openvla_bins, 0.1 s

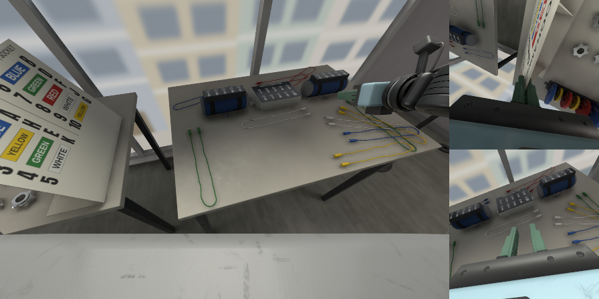R 353 -156 429, -6 -32 95, 100 -7 4, 25. L -569 -147 336, 28 24 93, -90 41 17, 3. Base. Head 0 54. Camera 1302, 0 -59 -81

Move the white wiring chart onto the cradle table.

128 128 128 128 128 128 57 128 128 127 128 128 128 99 128 128 128 128 128
